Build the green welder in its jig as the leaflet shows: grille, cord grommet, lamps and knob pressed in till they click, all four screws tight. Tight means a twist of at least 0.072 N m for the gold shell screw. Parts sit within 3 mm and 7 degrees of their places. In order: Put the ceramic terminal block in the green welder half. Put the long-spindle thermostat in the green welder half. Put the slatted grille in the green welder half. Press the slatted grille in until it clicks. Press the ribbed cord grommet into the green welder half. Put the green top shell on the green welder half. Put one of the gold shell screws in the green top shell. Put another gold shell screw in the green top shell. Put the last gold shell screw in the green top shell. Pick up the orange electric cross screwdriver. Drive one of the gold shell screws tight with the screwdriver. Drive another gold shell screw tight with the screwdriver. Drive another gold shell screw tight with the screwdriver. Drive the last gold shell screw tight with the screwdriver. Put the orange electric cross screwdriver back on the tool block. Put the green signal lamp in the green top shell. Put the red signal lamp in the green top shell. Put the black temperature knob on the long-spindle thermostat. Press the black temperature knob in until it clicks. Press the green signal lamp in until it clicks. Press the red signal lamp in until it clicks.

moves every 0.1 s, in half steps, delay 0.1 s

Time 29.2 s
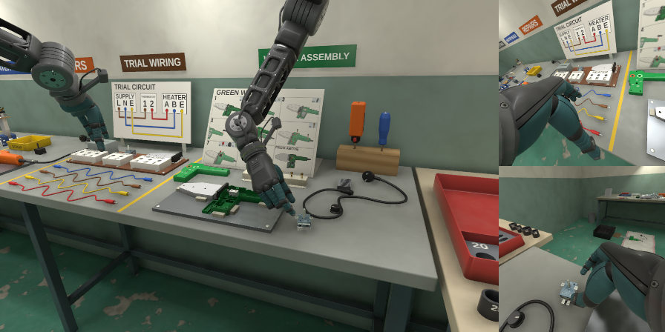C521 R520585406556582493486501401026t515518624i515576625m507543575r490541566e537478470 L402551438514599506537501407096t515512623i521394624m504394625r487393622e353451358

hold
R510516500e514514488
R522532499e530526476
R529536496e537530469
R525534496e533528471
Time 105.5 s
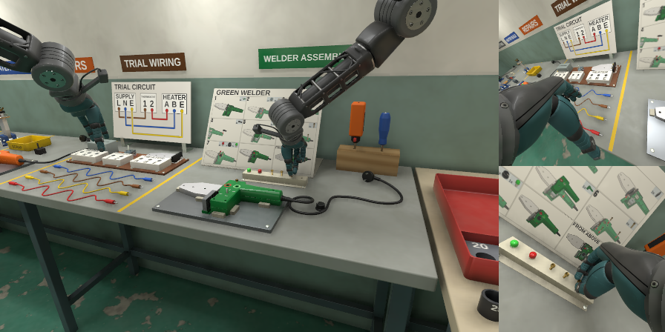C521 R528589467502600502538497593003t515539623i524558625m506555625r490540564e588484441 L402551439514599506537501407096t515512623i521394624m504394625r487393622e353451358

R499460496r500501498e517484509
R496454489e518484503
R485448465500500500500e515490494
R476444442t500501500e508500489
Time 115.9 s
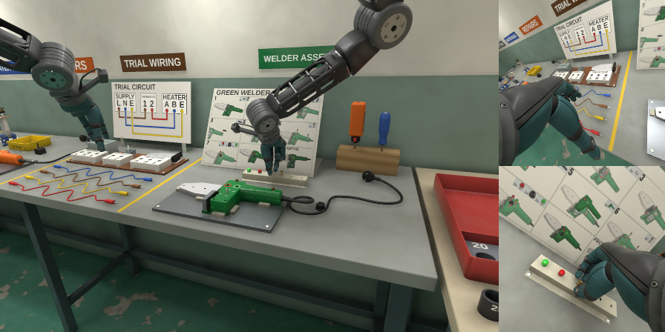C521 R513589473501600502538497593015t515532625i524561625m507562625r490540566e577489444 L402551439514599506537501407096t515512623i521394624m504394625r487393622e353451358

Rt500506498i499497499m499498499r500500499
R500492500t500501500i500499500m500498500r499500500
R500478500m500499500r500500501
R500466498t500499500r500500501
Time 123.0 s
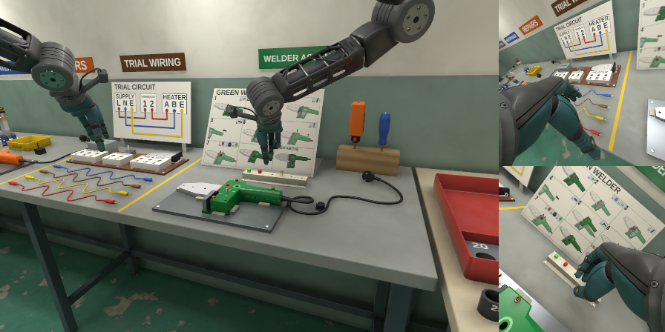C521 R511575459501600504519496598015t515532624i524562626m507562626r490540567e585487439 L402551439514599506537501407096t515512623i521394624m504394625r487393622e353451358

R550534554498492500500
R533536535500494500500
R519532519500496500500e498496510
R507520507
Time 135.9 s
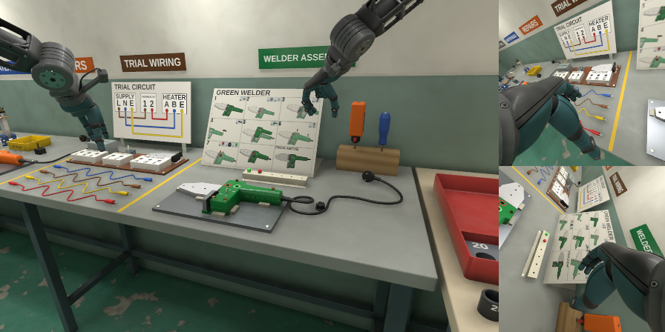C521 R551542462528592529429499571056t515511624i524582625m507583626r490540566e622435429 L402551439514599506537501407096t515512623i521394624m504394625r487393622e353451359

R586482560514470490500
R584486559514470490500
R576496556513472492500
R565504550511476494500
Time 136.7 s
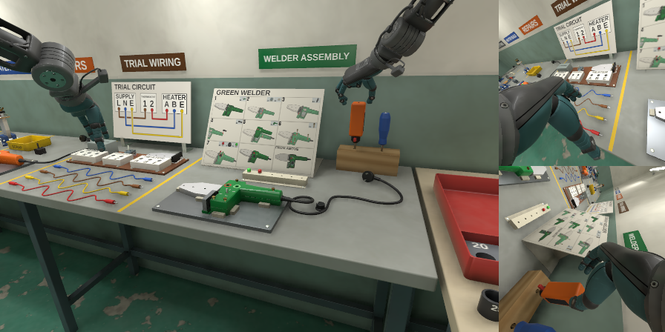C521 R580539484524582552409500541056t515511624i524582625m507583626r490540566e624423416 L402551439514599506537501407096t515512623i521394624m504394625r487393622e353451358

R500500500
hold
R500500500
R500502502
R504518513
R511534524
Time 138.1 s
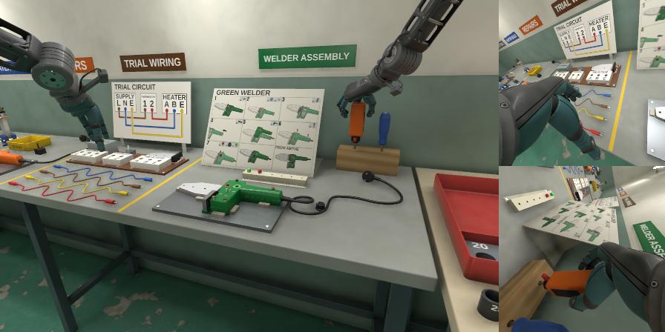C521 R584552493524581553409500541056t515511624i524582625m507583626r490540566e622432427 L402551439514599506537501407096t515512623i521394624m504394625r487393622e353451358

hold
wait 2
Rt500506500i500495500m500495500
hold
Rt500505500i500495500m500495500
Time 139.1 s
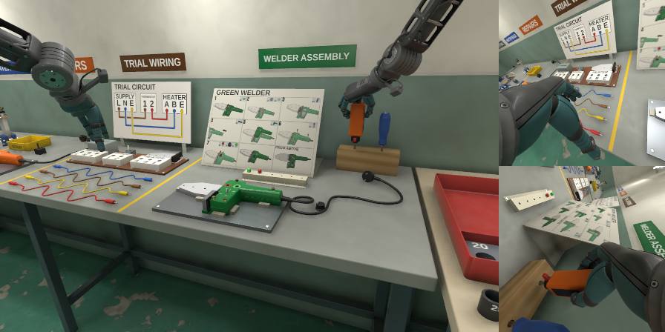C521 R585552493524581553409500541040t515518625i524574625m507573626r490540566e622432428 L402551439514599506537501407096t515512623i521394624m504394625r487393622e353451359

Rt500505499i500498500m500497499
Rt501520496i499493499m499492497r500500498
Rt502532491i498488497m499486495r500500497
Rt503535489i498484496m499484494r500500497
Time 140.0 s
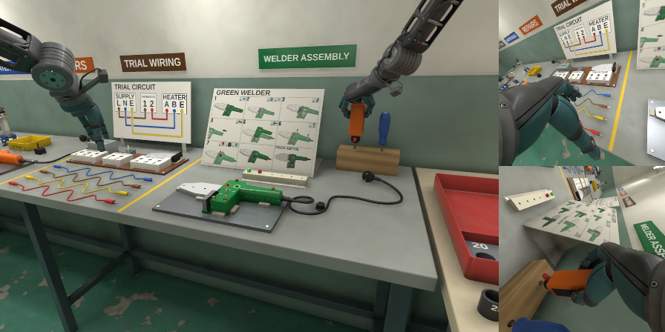C521 R585552493524581553409500541036t515521624i523572625m507572625r490540560e622432428 L402551439514599506537501407096t515512623i521394624m504394625r487393622e353451359

Rr500501498e499502496
hold
Rr500501498e499502496
Re499502496
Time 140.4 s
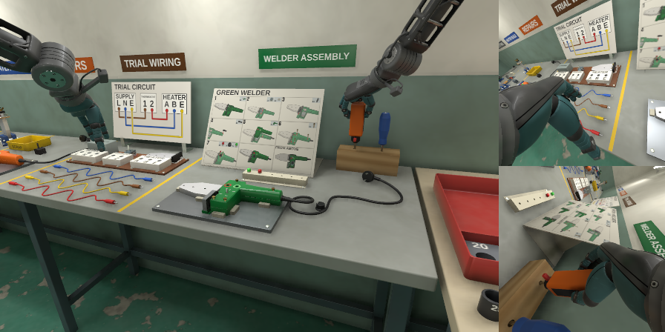C521 R585552493524581553409500541036t515521624i523572625m507572625r490542557e623432427 L402551439514599506537501407096t515512623i521394624m504394625r487393622e353451359

hold
Re498502498
Re499502496
Re499502494
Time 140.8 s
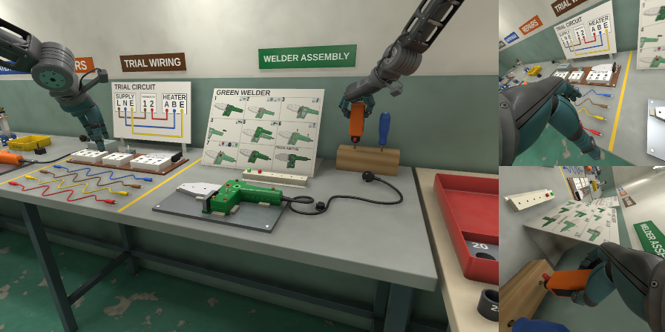C521 R585552493524581553409500541036t515521624i523572625m507572625r490542556e623432426 L402551438514599506537501407096t515512623i521394624m504394625r487393622e353451359

Re499506492
hold
hold
R500500500e501504492
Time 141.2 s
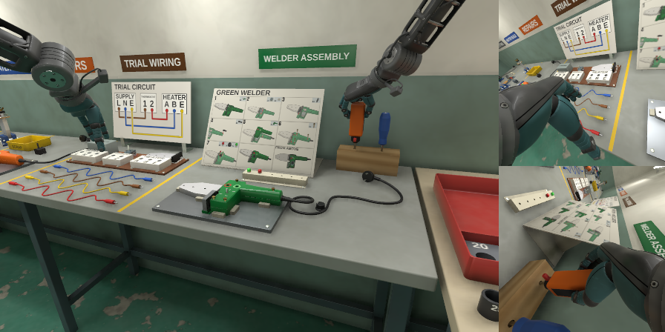C521 R584552493524582553409500541036t515521624i523571625m507571625r490542556e623433425 L402551439514599506537501407096t515512623i521394624m504394625r487393622e353451358

R500500500500502500500e502504488
Re502502490
R502500498
Re501504492
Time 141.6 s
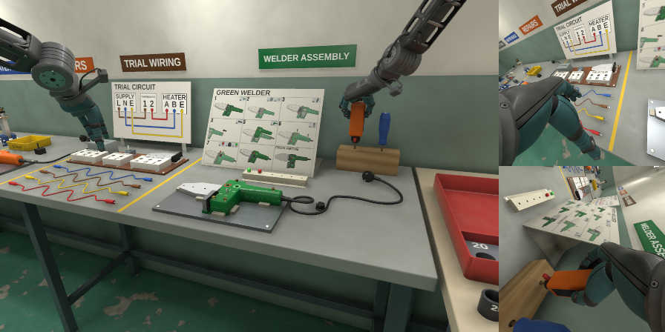C521 R584552493524582553409500541036t515521624i523571625m507571625r490542556e623434424 L402551439514599506537501407096t515512623i521394624m504394625r487393622e353451359

hold
Re502504488
hold
Re500510484
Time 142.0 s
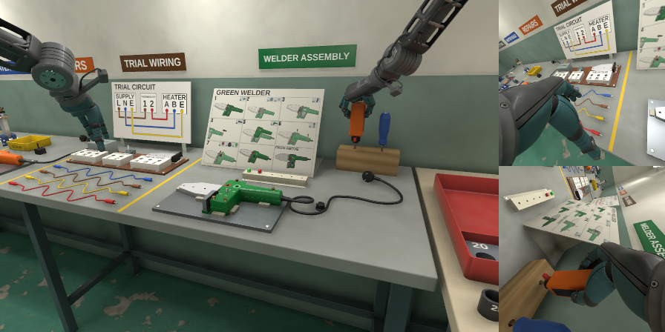C521 R584552493524582553409500541036t515520624i523571625m507571625r490542556e623434422 L402551439514599506537501407096t515512623i521394624m504394625r487393622e353451359

hold
Re500514476
Re499520465
Re498524461
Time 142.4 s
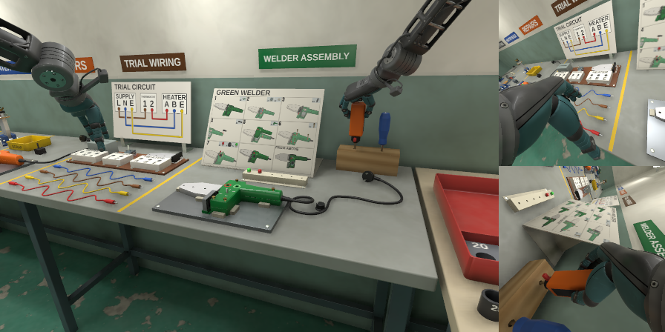C521 R584552493524582553409500541036t515520624i523571625m507571625r490542556e623436419 L402551439514599506537501407096t515512623i521394624m504394625r487393622e353451359

Re498522463
R502494500e497516465
R500478500e501498468
R500460502e501488464
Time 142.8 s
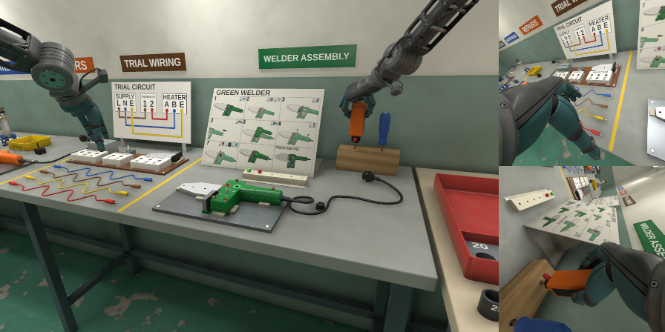C521 R585551493524582553409500541036t516520624i523571625m507571625r490542556e623440411 L401551438513599506537501407096t515512623i521394624m504394625r487393622e353451359

R502452502e499490451
R504454501500502498500e487518425
R500452502502500500500e482528418 Le500498500
R498448502t502535488i499483495m499483494r500501500e481522428
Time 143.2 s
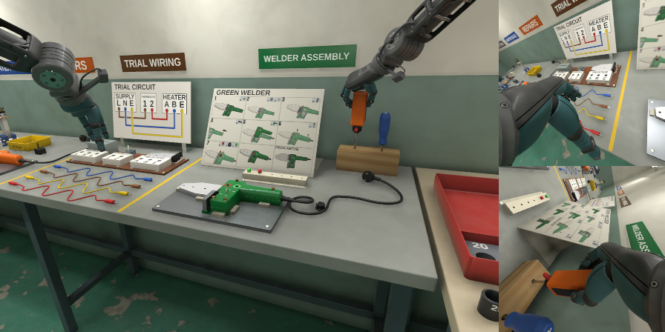C521 R585542493525582552409501542036t516520624i523571625m507571625r490542556e622440400 L402551438514599506537501407096t515512623i521394624m504394625r487393622e353451359

R494444499502494500500e479518438
R487446494500490500500e476520442
R468452485500480500500e470532445
R447460474500470500500e464542446
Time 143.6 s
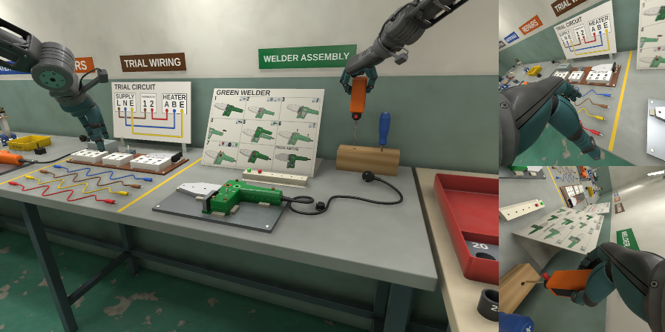C521 R582531492521582554407500536036t516520624i524571625m507571625r490543556e617445386 L402551438514599506537501407096t515512623i521394624m504394625r487393622e353451359

R430470465500466500500e459548451
R423476462500464500500e456552459
R419484461500462502500e454556467
R419488461500462502500e451558474
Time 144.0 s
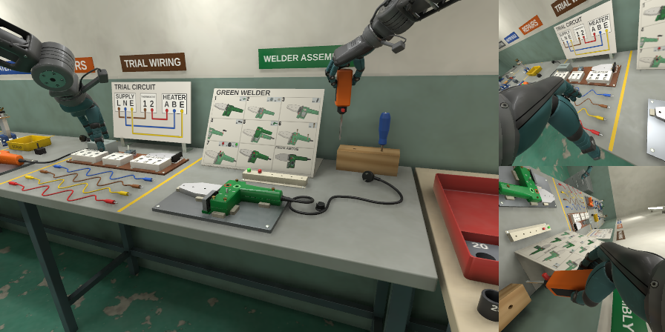C521 R567525484507581558401500511036t516520624i524571625m507571625r490543556e609454375 L402551438513599506537501407096t515512623i521394624m504394625r487393622e353451359

R419490461500462500500e450558480
R419492461500462500500e467540493
R419496461500462500500e495516509
R421496462500462500500
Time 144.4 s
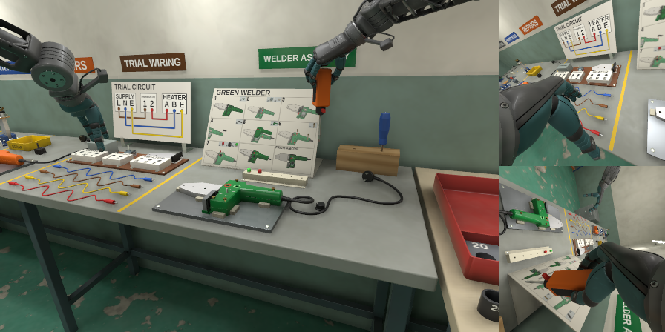C521 R549524476491581557401500483036t516520624i524571625m507571625r490543556e600465371 L401551438513599506537501407096t515512623i521394624m504394625r487393622e353451359

R421498460498464502500
R419500459498464502500
R419502461500462500500
R421504462500462500500
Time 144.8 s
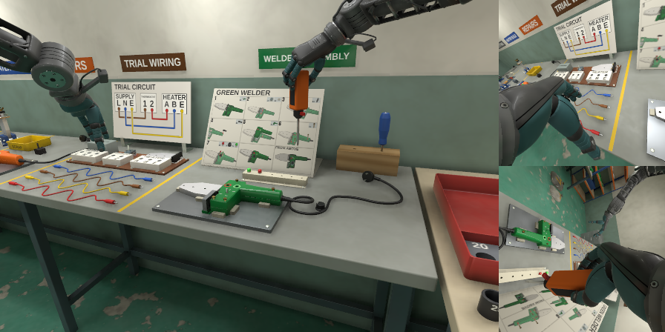C521 R531524467476582552410500457036t516520624i524571625m507571625r490543556e603466377 L402551438513599506537501407096t515512623i521394624m504394625r487393622e353451359

R421506462500462500500e519514564
R419506461500462502500e510522568
R421508462498462502500
R421510462498462500500
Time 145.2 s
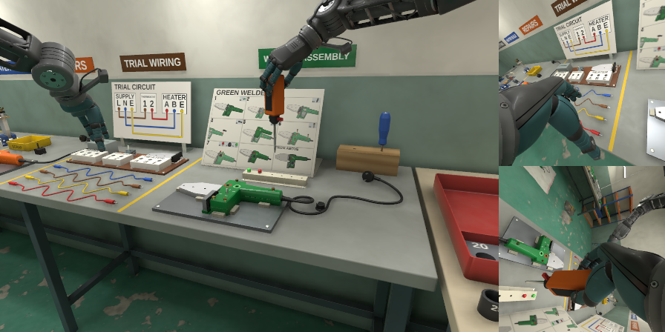C521 R514525459462582543425500434036t516520624i524571625m507571625r490543556e606470389 L402551439513599506537501407096t515512623i521394624m504394625r487393622e353451359

R421514462500462500500
R421518462500462500500
R427524465500464502500
R436530470500466502500
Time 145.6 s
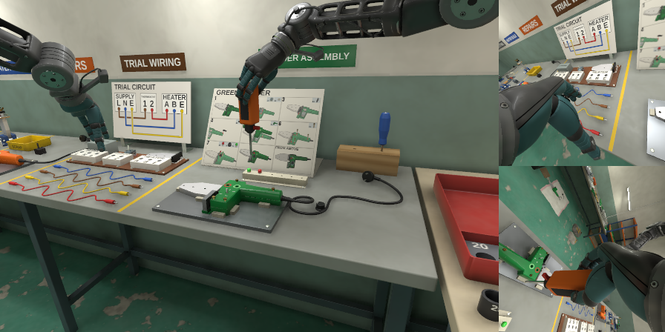C521 R496529450452582531446501416036t516520624i524571625m507571625r490543556e599481400 L402551438513599506537501407096t515512623i521394624m504394625r487393622e353451359

R453534479500472500500
R472532488500480500500
R489522492498490500500
R498510498
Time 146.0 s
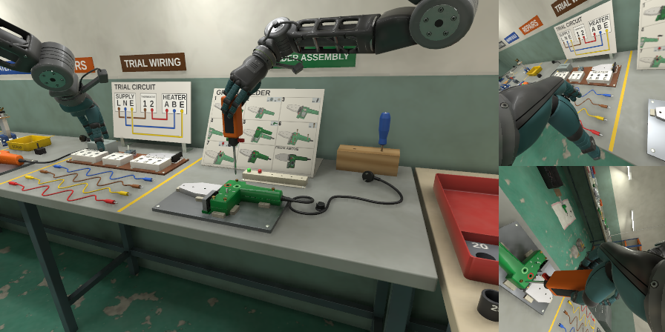C521 R487537446447582522462500407036t516520624i524571625m507571625r490543556e590489407 L402551439513599506537501407096t515512623i521394624m504394625r487393622e353451359

hold
R500498500500500500500
R500498500
R502500502
R505504505
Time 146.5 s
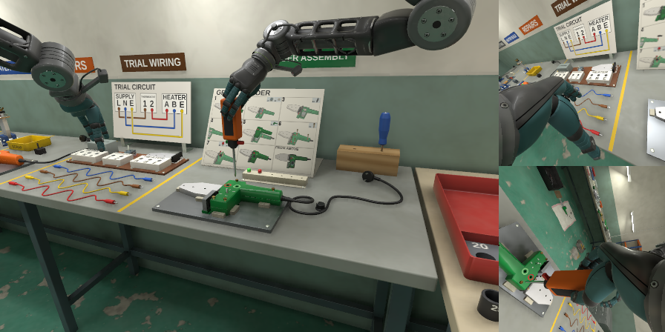C521 R487537446447582521463500407036t516520624i524571625m507571625r490543556e589490407 L402551438514599506537501407096t515512623i521394624m504394625r487393622e353451359

R505506505
R504502503
hold
hold
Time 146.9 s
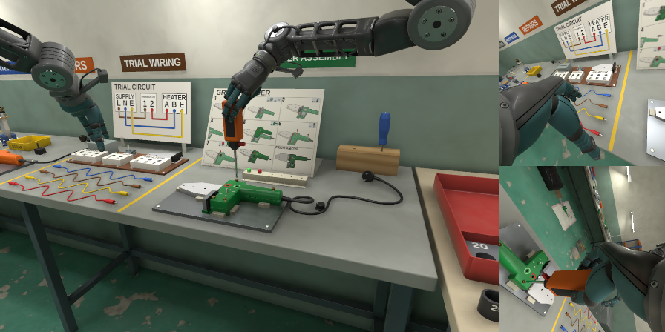C521 R488538447447582521463500407036t516520624i524571625m507571625r490543556e589489407 L402551438514599506537501407096t515512623i521394624m504394625r487393622e353451359

R500500500
R500504500
R500508500
R500512500
R502514498
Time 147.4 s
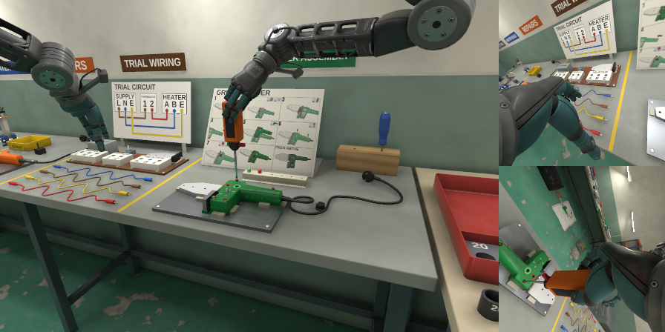C521 R488539447447582521463500407036t516520624i524571625m507571625r490543556e589490407 L402551438514599506537501407096t515512623i521394624m504394625r487393622e353451359

R502516498
R506520499
R506520499
hold
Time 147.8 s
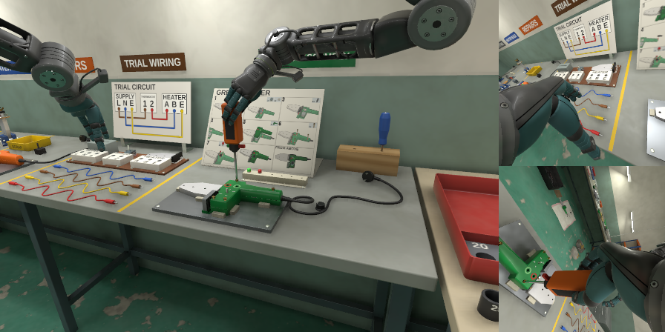C521 R488541447446581521463499407036t513520624i524571625m507571625r490543556e589489407 L402551439514599506537501407096t515512623i521394624m504394625r487393622e353451359

hold
hold
hold
hold
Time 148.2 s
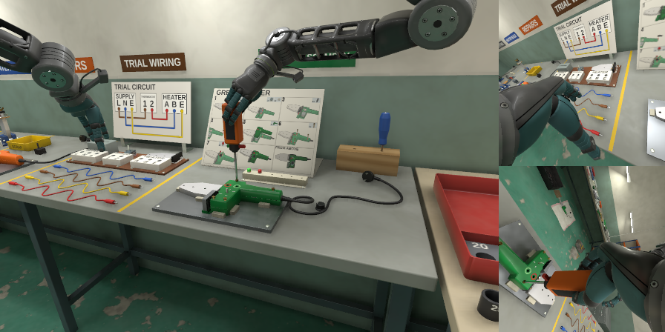C521 R488541446446581521463499407036t513520624i524571625m507571625r490543556e589489407 L402552439514599506537501407096t515512623i521394624m504394625r487393622e353451359

hold
hold
hold
hold
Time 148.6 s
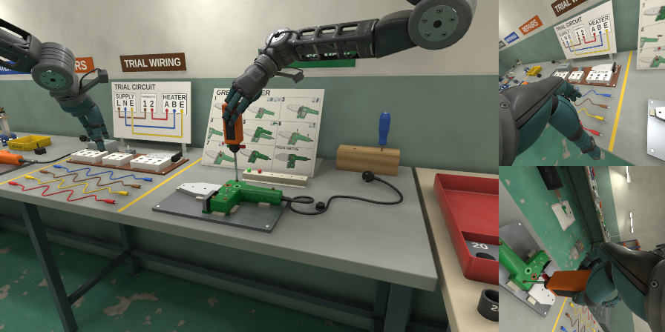C521 R488541446446581521463499407036t513520624i524571625m507571625r490543556e589489407 L402552439514599506537501407096t515512623i521394624m504394625r487393622e353451359

hold
hold
hold
hold
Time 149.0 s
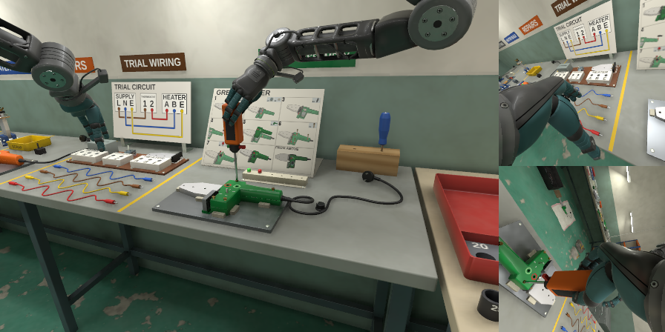C521 R488541446446581521463499407036t513520624i524571625m507571625r490543556e589489407 L402551439514599506537501407096t515512623i521394624m504394625r487393622e353451359

hold
hold
hold
hold
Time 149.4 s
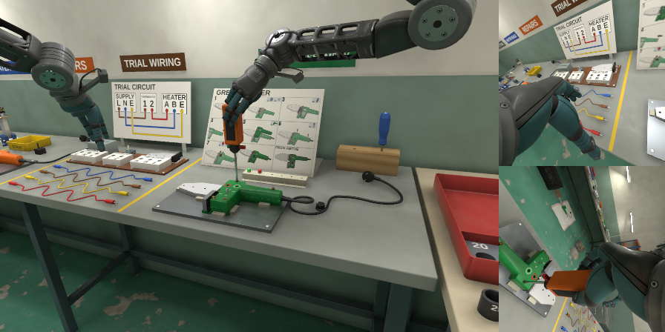C521 R488541446446581521463499407036t513520624i524571625m507571625r490543556e589489407 L402551439514599506537501407096t515512623i521394624m504394625r487393622e353451359

hold
hold
Rt508536488i498486497
hold
